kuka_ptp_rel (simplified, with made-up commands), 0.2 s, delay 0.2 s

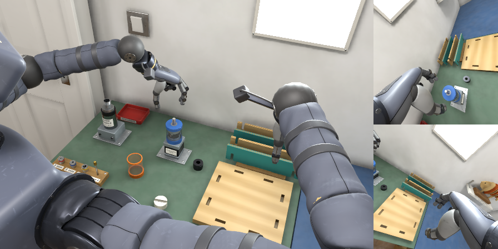R joints -2 107 13 118 89 -61 36, 475 -385 328, 0 0 -100, 100 -1 0, 62, tips 15 8 125, 24 85 126, 6 85 125, -10 40 66, -21 39 60. L joints 80 22 -72 88 65 -71 25, 605 -2 236, -1 1 -100, -78 62 1, 66, tips 15 -8 125, 24 -88 126, 6 -90 125, -10 -40 65, -22 -39 59. Torso joints 728. Base. Camera -116 -455 849, 68 37 -64, 49 -87 2

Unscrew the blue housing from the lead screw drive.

R: PTP_REL {A1 -0.07, A2 -0.03, A3 -0.01, A4 -0.07, A5 -0.01, A6 0.06, A7 -0.07}
R: GRIP(49.4)
R: SET_thumb({thumb_x 0.0, thumb_y -0.1, thumb_z -0.3})
R: SET_index({index_x -0.1, index_y 0.1, index_z -1.0})
R: SET_middle({middle_x 0.0, middle_y -0.3, middle_z -0.5})
R: SET_ring({ring_x 0.0, ring_y -0.3, ring_z 0.0})
R: SET_little({little_x 0.6, little_y 0.0, little_z 0.5})
L: PTP_REL {A1 -0.45, A2 0.01, A3 -1.37, A4 -0.63, A5 0.31, A6 1.90, A7 -0.92}
L: GRIP(71.7)
